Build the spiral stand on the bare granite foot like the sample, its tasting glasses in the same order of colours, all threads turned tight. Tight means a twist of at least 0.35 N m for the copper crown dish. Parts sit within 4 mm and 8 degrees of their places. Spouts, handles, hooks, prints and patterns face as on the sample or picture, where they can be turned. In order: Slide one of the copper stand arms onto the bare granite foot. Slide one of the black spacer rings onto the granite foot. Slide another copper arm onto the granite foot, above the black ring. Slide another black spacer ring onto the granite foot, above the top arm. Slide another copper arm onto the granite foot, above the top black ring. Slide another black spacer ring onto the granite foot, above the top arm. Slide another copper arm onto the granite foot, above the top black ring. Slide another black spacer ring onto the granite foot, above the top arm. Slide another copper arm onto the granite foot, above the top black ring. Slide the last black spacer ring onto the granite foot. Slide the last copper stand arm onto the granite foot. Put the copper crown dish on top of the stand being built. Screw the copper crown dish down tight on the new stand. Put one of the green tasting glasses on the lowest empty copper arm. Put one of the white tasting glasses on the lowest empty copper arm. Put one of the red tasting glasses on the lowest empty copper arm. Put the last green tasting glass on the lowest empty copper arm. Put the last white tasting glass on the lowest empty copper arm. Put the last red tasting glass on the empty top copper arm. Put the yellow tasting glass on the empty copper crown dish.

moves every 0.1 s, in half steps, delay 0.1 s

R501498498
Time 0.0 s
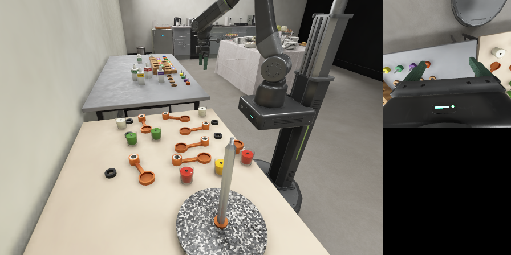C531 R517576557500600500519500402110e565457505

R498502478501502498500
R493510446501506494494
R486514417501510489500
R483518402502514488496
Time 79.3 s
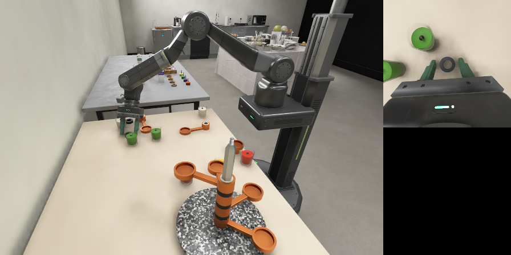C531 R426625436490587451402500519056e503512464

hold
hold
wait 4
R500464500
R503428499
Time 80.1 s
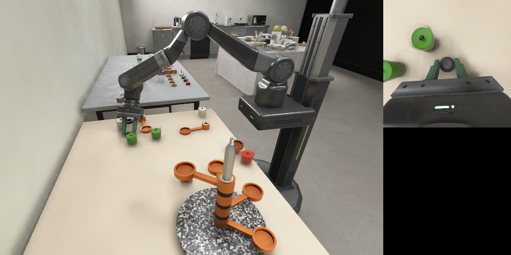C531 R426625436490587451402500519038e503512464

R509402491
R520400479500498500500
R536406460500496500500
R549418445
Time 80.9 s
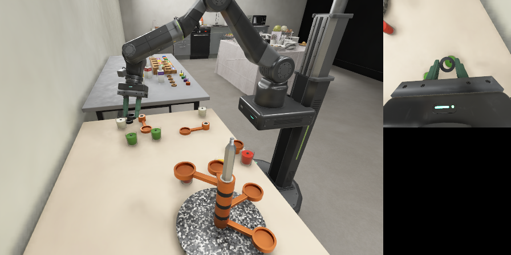C531 R440592420492586451401500516038e521487458

R569456419501496498500
R568458421
R568458421500498500500
R568456421499498502500
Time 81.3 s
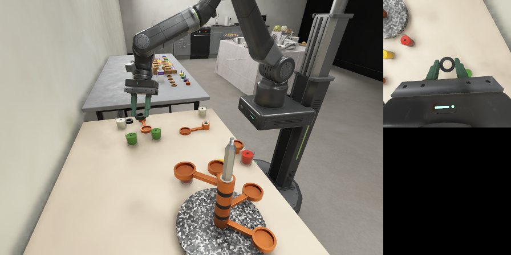C531 R454583403493587451401500514038e533478451

R570456422498496499500
R568456421
R568456421500496500500
R569456419
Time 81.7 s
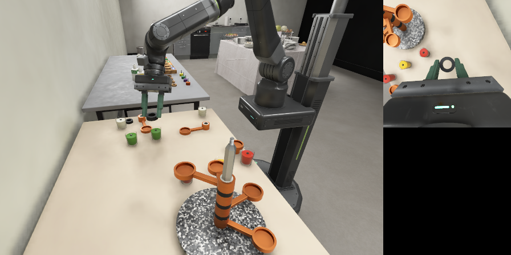C531 R469574385494587451401500512038e545472445

R568456421500496500500
R568456421
R568456421498498499500
R570456422498496499500
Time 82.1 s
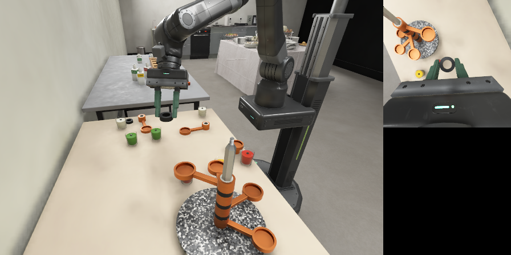C531 R483565368495587451400500510038e555468440

R569456424
R567456423500498500500
R568458421500498500500
R569462419500496500500
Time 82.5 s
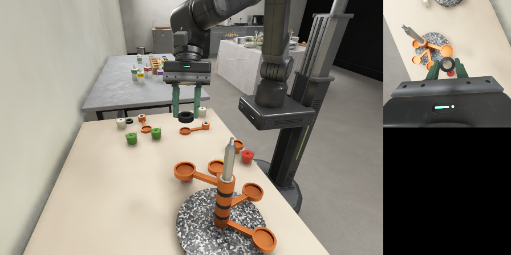C531 R498556350496587451400500508038e564466436

R571470420
R571480420497496501500
R564492430
R549504445500498500500
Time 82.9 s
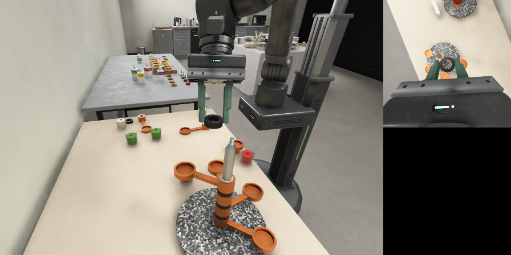C531 R513549332497587451400500505038e571467429

R527504471
R509500491
hold
hold
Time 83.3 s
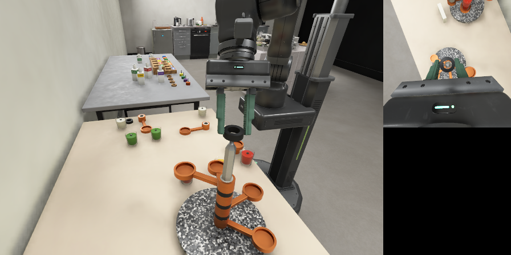C531 R520550324498587451400500505038e573469425

hold
hold
R500498504
hold
R500498504
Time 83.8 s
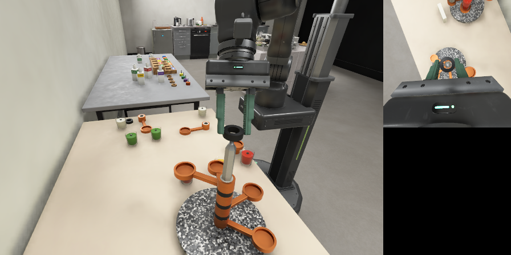C531 R519550325498587451400500505038e573469425

hold
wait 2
R503514504
R503532504
R501542503
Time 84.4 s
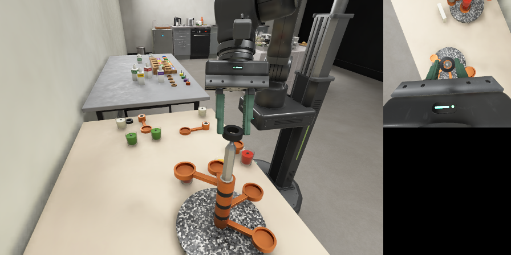C531 R519551325498587451400500505038e573469425

R501544503
R501556503
R502570501
R501576503
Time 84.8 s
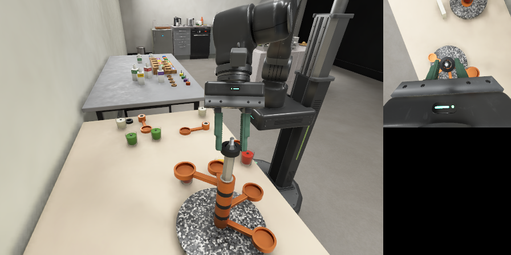C531 R519562325498587451400500505038e571472422

R501568503
R503550504
R503530504497500501513
R501514503
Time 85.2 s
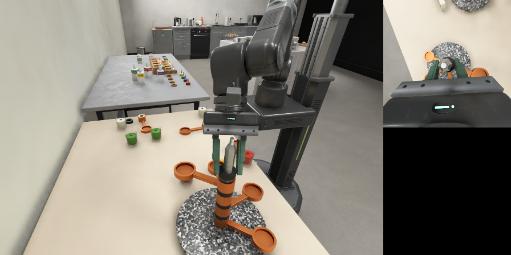C531 R519577325498587451400500505038e569476417

R501502503500500500500
hold
hold
hold
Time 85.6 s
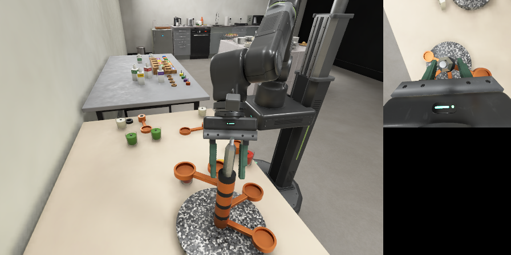C531 R519579325498587450400500505051e568477417

hold
R502472517
R502448538500498500500
R501456569496492500500
R500486591493486501500
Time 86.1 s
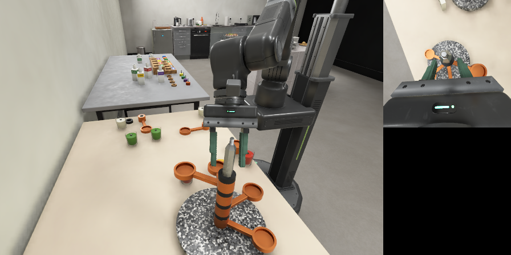C531 R520572330498587450400500503051e569473421

R500510600493484501500
R502526601496484500503
R502534601496484500500
R500534600494484499500
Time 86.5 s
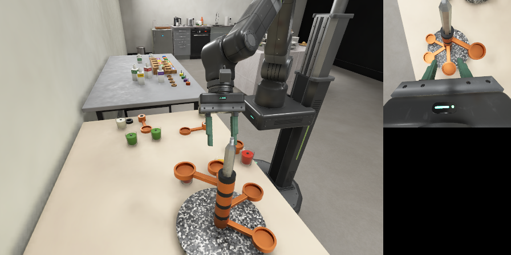C531 R520576351504584446400500492051e568466433

R499532602495484497500
R499532602496484498500
R501534603496484500500
R501534601494484499500
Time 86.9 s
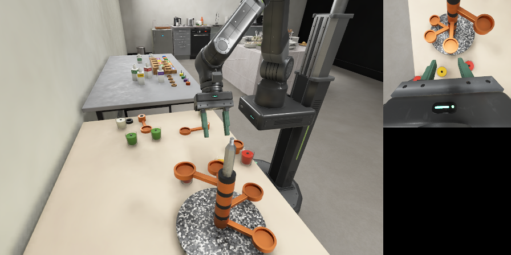C531 R519583373511582443402500480054e563464441

R501534603495484497500
R499534602496486498500
R500534600496486500500
R501534601494484499503
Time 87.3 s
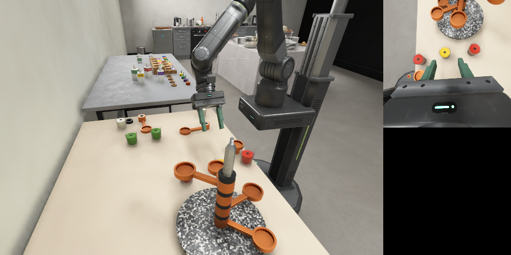C531 R519590395518579441405500470054e555464449

R501534601495484497500
R499534602495484497500
R500534600496484498500
R501534601496484498500
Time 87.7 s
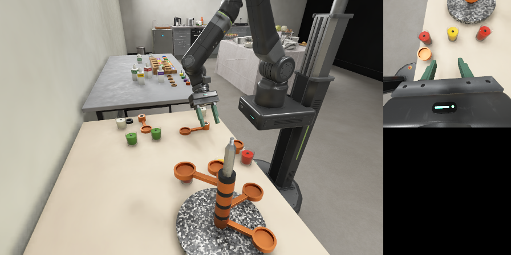C531 R518598416527576440409500459056e545468457

R501534601495484497500
R501534601495486497500
R500534600497486496500
R500534596497484496500
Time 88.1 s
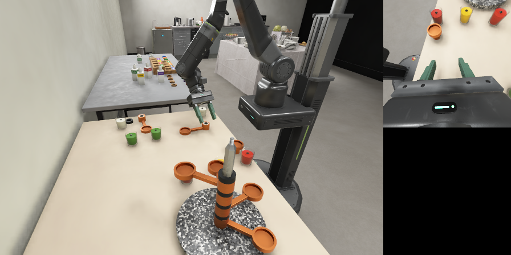C531 R519605438535573441414500449057e533474467

R499530584496486498500
R500522566496490498500
R502510538
R503504511
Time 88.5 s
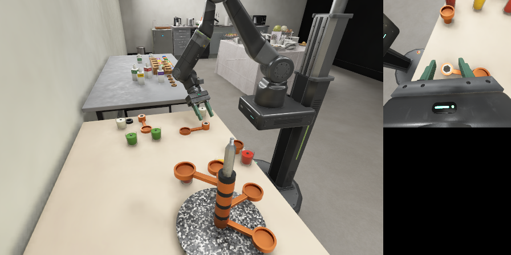C531 R518611455541570442419500442057e524481477

hold
hold
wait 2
R501498498
R502498496
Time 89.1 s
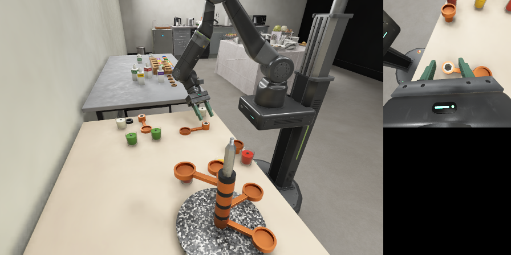C531 R518611455541570442419500442057e523481478

hold
hold
hold
R500526500
R500550500
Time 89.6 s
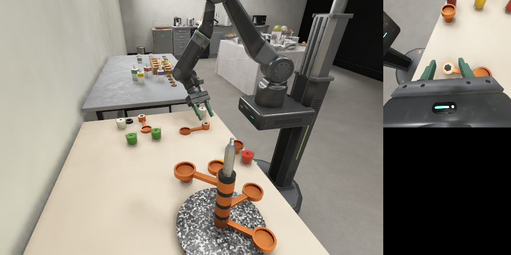C531 R518611455541570442419500442057e523481478

R500552500
R502536501
R503518499
R503506499
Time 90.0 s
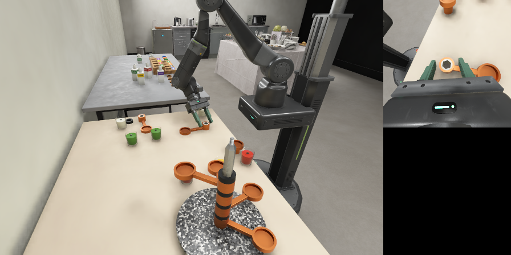C531 R518621455541570442419500442057e516489478

hold
R502500501502498501469
hold
R500498500500500500500
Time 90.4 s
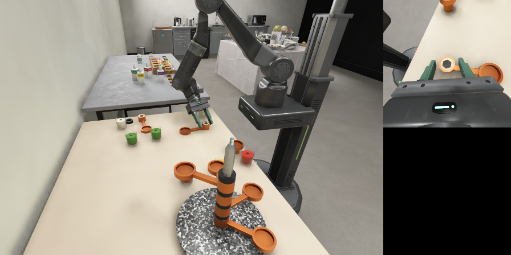C531 R518622455541571443419500441057e516490477

hold
hold
R503498499
hold
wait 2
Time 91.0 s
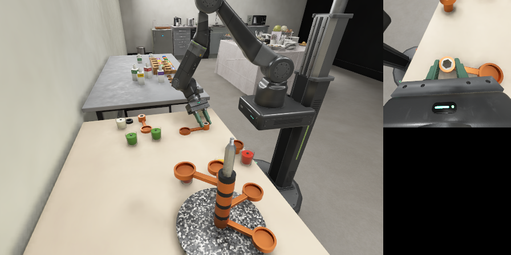C531 R518622454541571443419500441037e516490477

R502466501
R502432496
R502412480
R503410458500496500500
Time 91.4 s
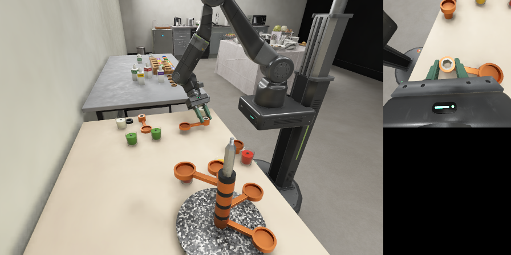C531 R518613454541571443419500442037e520484477

R503422433
R502438412497496501500
R503448403497496501500
R504450402500496500500
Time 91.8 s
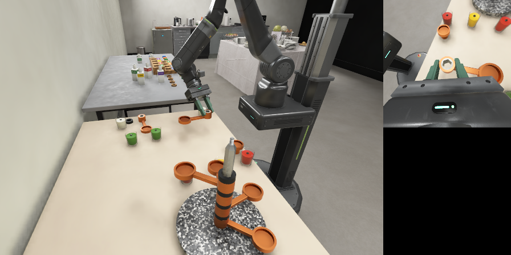C531 R518598438543571444421500439037e534472469

R504448402500496500500
R504448402497496501500
R503450403497496501500
R503448403497496501500
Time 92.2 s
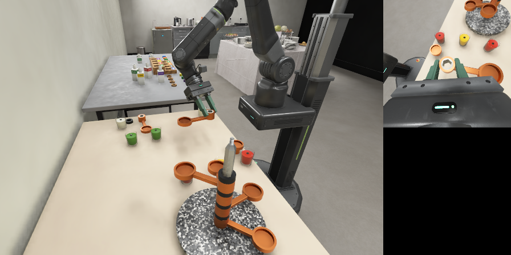C531 R519587417545571446423501436037e543468459

R503448403499496502500
R503448403499496502500
R501450402498496499500
R501450402498496499500
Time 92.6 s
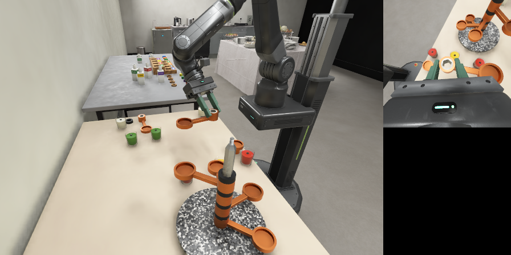C531 R520576396547571448425500434037e551465452

R503450403497496501500
R505448404497496501500
R504448406499496502500
R502448405499496502500
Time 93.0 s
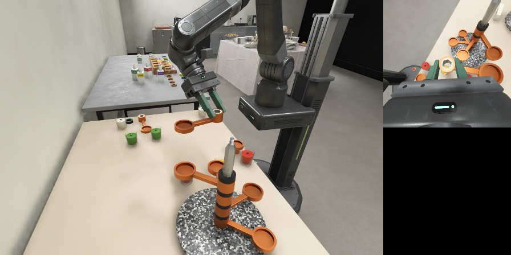C531 R520566374549571449428501431037e554466444

R503448403497496501500
R503448403498496499500
R502448405
R504448406497496501500
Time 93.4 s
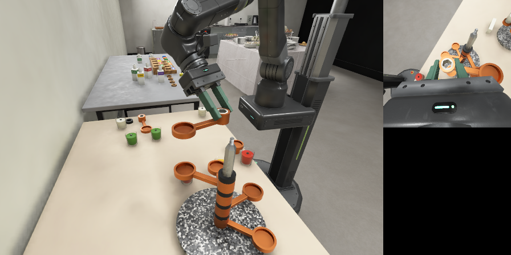C531 R520555353551571451430501429037e556470436

R505450404497496501500
R505458404499496502500
R503480415
R503498433497498501500
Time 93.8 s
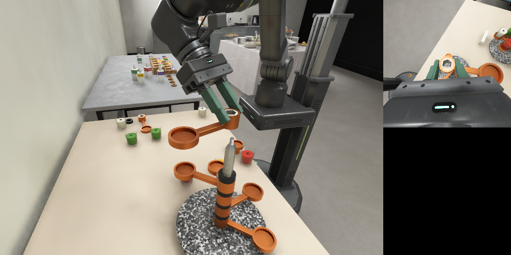C531 R521546332552571453432501426037e555477425

R501504464
hold
hold
hold
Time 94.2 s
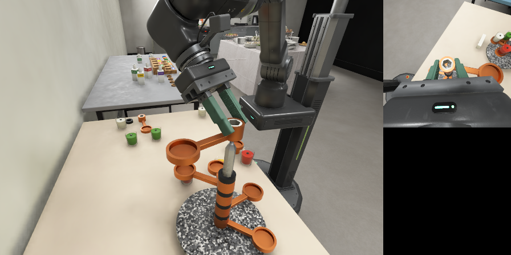C531 R521547325552571452433500426037e553482419

hold
hold
hold
R502496505
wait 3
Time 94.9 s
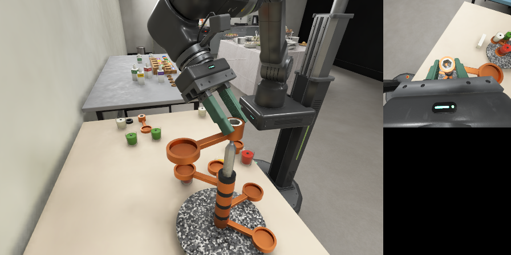C531 R521547325552571452433500426037e554482419

R501518503
R501538503
R501550503
R503554504
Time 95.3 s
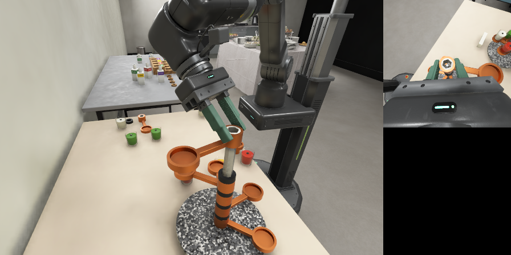C531 R521553325552571452433500426037e553483418

R503568504
R501580503
R501568503
R501542503500500500513
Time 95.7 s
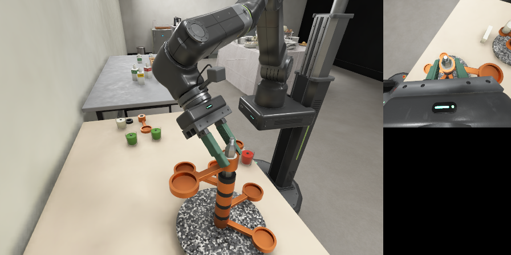C531 R521569325552571453433500426037e551487415

R501516503
hold
hold
hold
